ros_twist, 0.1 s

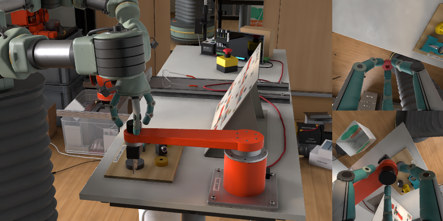R 337 -349 184, 0 0 -100, 45 89 0, 64, tips 0 -40 146, 35 20 147, -34 20 147. L 580 20 169, 0 0 -100, 0 -100 0, 21, tips 0 18 146, 16 -9 146, -16 -9 147. Base. Camera -361 -1359 723, 58 72 -38, 78 -63 -1

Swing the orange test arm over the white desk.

right_twist: {linear: {x: 0.000, y: 0.000, z: 0.000}, angular: {x: 0.00, y: 0.00, z: 0.00}}
right_gripper: {position: 0.064}
right_thumb: {thumb_x: 0.000, thumb_y: 0.000, thumb_z: 0.000}
right_index: {index_x: 0.000, index_y: 0.000, index_z: 0.000}
right_middle: {middle_x: 0.000, middle_y: 0.000, middle_z: 0.000}
left_twist: {linear: {x: 0.000, y: 0.000, z: 0.000}, angular: {x: 0.00, y: 0.00, z: 0.00}}
left_gripper: {position: 0.006}
left_thumb: {thumb_x: 0.000, thumb_y: 0.000, thumb_z: 0.000}
left_index: {index_x: 0.000, index_y: 0.000, index_z: 0.000}
left_middle: {middle_x: 0.000, middle_y: 0.000, middle_z: 0.000}
cmd_vel: {linear: {x: 0.000, y: 0.000}, angular: {z: 0.00}}
